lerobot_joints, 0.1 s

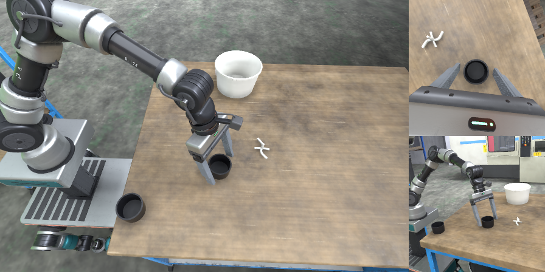R joints 149 -37 130 86 26 52 -171, 630 -69 1106, 27 -16 -95, -52 -85 0, 100. Torso joints 245. Camera 588 -346 1657, -2 57 -82, 100 4 0
{"j1.pos": 149.4, "j2.pos": -36.7, "j3.pos": 130.0, "j4.pos": 86.2, "j5.pos": 26.2, "j6.pos": 52.3, "j7.pos": -170.7, "grip.pos": 78, "t1.pos": 244.8}

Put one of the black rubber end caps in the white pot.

{"j1.pos": 149.4, "j2.pos": -36.7, "j3.pos": 130.0, "j4.pos": 86.2, "j5.pos": 26.1, "j6.pos": 52.3, "j7.pos": -170.7, "grip.pos": 47, "t1.pos": 244.8}
